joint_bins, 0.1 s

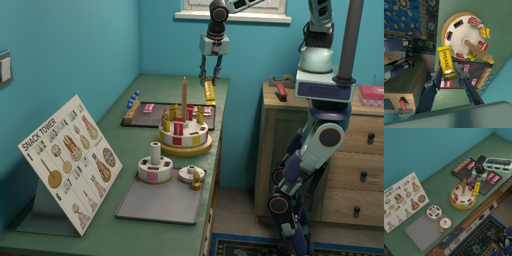R joints -87 43 -63 102 27 58 75, 425 274 1019, 14 -20 -97, 85 53 1, 35. Torso joints 398. Base. Camera 78 1913 1518, 22 -90 -39, -97 -25 2

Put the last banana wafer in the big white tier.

119 139 125 120 123 132 136 58 128 128 128 128
